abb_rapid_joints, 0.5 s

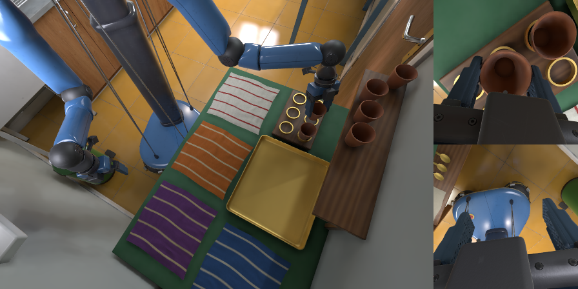R joints -7 2 113 0 -115 7, 428 -170 81, 0 0 -100, 0 -100 0, 94. L joints 59 26 80 17 -95 -55, 417 650 93, 34 0 -94, 1 -100 0, 61. Torso joints 681. Base. Camera 727 216 796, -38 3 -92, 27 96 -8
T_ROB_R: MoveAbsJ [-7.5,1.7,113.4,0.0,-115.0,7.5], vmax, fine, tool0;
T_ROB_R: g_MoveTo 94.0;
T_ROB_L: MoveAbsJ [59.1,25.7,79.7,17.1,-94.6,-55.4], vmax, fine, tool0;
T_ROB_L: g_MoveTo 61.1;
Set_torso [681.1];
Set_base [0.0,0.0,0.0];

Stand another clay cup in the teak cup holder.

T_ROB_L: MoveAbsJ [59.1,25.4,78.1,17.1,-92.7,-56.0], vmax, fine, tool0;
T_ROB_L: g_MoveTo 56.4;
